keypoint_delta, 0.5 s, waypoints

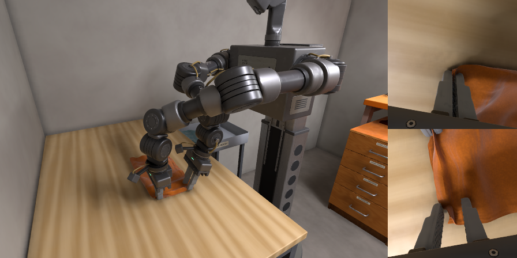R -21 499 658, -35 93 -7, -46 -11 88, 25. L -121 505 603, -4 99 14, -48 -14 86, 3. Base. Camera 1320, 0 39 92, 100 0 0

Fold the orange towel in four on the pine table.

R495482508520499469500503502 L500502500503501496498500503 B500500500
